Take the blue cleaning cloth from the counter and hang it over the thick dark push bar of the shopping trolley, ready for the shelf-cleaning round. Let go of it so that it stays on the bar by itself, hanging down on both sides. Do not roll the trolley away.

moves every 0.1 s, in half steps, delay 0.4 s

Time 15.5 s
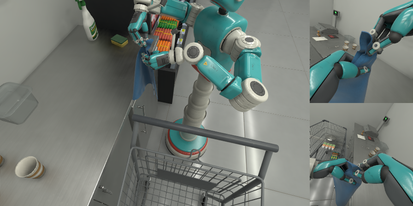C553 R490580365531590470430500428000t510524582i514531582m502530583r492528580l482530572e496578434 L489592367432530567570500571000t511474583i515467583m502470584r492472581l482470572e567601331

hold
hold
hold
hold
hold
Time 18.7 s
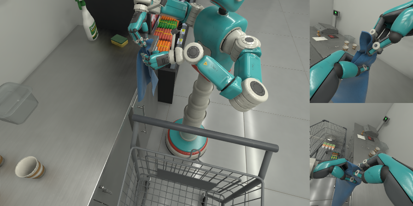C553 R490580365531590470430500428000t510524582i514531582m502530583r492528580l482530572e496578434 L489592367432530567570500571000t511471582i515465584m503473582r492472581l482470572e567601331

Rt500488500i500514499m500513499
Rt500492501i500506500m500507500r501505500l501504499
Rt500497500i500502500m500502500l501503499
Rt500496500i500503500m500504500r500505499l500506500
R496492511t500485500i500515500m500515500r500515500l499515499
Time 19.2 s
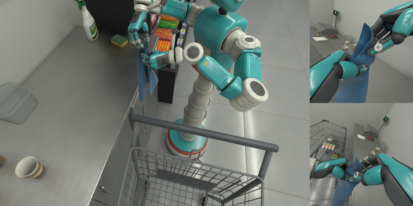C553 R490580365531590470430500428012t510520582i514543583m503542583r491543581l481544573e496578434 L489592367432530567570500571000t511471582i515465584m503473582r492472581l482470572e567601331

R489486518t500477500i500521500m500519501r500518501l499518497
R490488516i500517500m500519500r501517500l500515496 Le491510504
Ri500509499r500511499 Le486532504
Ri500503499r500507499l501504498 Le478544510
Rl500502499 Le475548514
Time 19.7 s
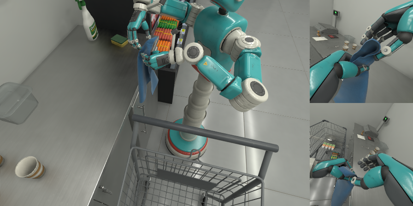C553 R489579366531590470430500428037t510508582i514555583m502555583r491554581l481556572e496578434 L489592367432530567570500571000t511471582i515465584m503473582r492472581l482470572e567601331

Rl500502499 Le476546515
R503500505 Le473550522
R501498506 L504498503e472548524
R492492515 L514494496500496500500e489528514
R482488528 L526488485499494498500
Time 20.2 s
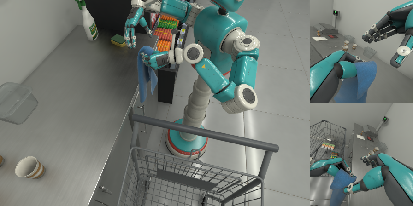C553 R488578367531590470430500428064t510492581i514568583m502570583r492570580l482568568e496578435 L488592367432530567570500571000t511471582i515465584m503473582r492472581l482470572e564608332

R474492543 L543480473497490499500
R471504556 L558474464496486497500
R467514566 L572468455498482496500
R465520572 L579464447497480495500
R468522568 L585462445496480495500
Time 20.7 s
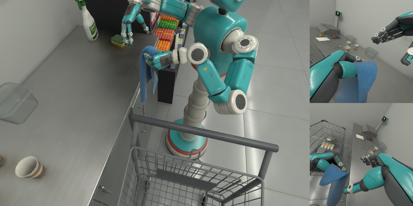C553 R485577371531590470430500428064t510492581i514568583m502570583r492570580l481569568e496577436 L492590365430530565568500573000t511471582i515465584m503473582r492472581l482470572e561616335

R473520561 L586462442496480495500
R481516544 L583464437497480495500
R489508527 L578466430497478495500
L570470423497480495500
R500500504 L559476415497482493500
